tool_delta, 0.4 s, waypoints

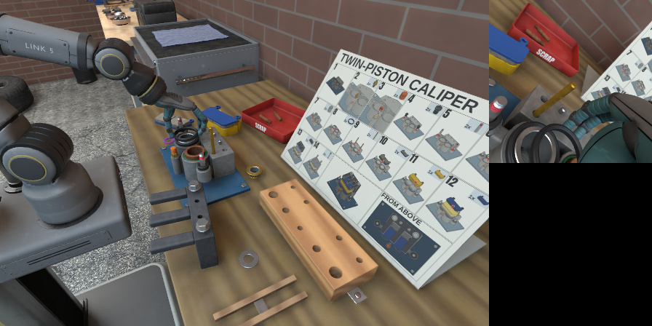R -151 347 572, 0 100 0, 97 0 26, 53, tips 12 5 105, 20 71 105, 5 71 105. Base. Camera 457, -2 62 79, 100 3 0

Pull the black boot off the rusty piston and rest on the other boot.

R515501515500500519485t501522498i499487499m500490498 B500500500
